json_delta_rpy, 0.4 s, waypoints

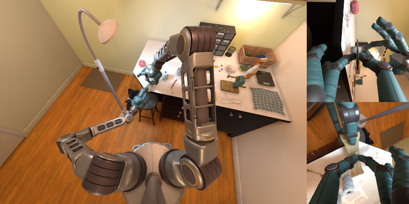R 792 -8 1030, 20 23 -95, 61 73 30, 0, tips 0 -12 232, 37 124 232, 0 12 236, -37 124 232. L 729 30 976, 88 -48 -1, 1 0 100, 0, tips 0 14 231, 37 -124 232, 0 -13 234, -37 -124 232. Camera 44 -2 1916, 50 -3 -87, -5 -100 0

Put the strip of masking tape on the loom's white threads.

{"right": {"position": {"x": -3.9, "y": -5.6, "z": -9.2}, "rotation": {"roll": -1.6, "pitch": 1.4, "yaw": 0.0}, "thumb": {"thumb_x": 0.0, "thumb_y": 18.7, "thumb_z": -8.7}, "index": {"index_x": 0.0, "index_y": -0.2, "index_z": -0.4}, "middle": {"middle_x": 0.0, "middle_y": -30.9, "middle_z": -16.3}, "ring": {"ring_x": 0.0, "ring_y": -0.2, "ring_z": -0.4}}, "left": {"position": {"x": -0.3, "y": -0.5, "z": 0.5}, "rotation": {"roll": 0.3, "pitch": 0.1, "yaw": 0.0}, "thumb": {"thumb_x": 0.0, "thumb_y": -16.1, "thumb_z": -7.3}, "index": {"index_x": 0.0, "index_y": -0.1, "index_z": -0.1}, "middle": {"middle_x": 0.0, "middle_y": 26.4, "middle_z": -12.4}, "ring": {"ring_x": 0.0, "ring_y": -0.1, "ring_z": -0.1}}}
